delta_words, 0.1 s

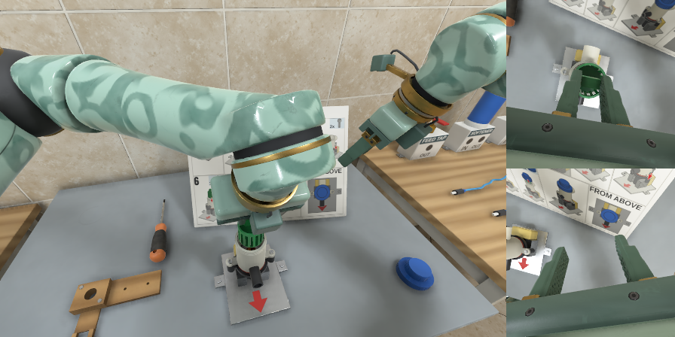R 198 236 342, -28 90 33, 77 1 64, 58. L -3 279 227, -10 91 40, 97 0 25, 23. Base. Head 8 39. Camera 487, 0 63 78, 100 0 0

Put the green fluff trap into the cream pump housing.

R right 0 tipaway 0 L left 2 down 20 tipaway 0 close 23 B500500500
